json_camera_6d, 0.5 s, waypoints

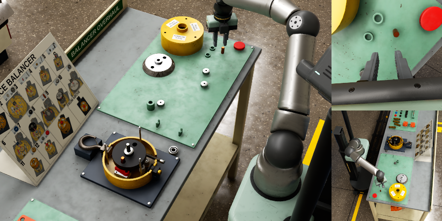R 213 -267 1889, 2 68 73, 99 -12 9, 28. Camera 2236, -1 -67 -74
{"arm": {"position": [0.213, -0.267, 1.889], "rotation": [-0.149, -0.722, 0.675, 0.989, -0.119, 0.090], "gripper": 0.028}}

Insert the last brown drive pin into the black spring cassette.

{"arm": {"position": [0.231, -0.285, 1.913], "rotation": [-0.041, -0.738, 0.673, 0.999, -0.039, 0.018], "gripper": 0.028}}
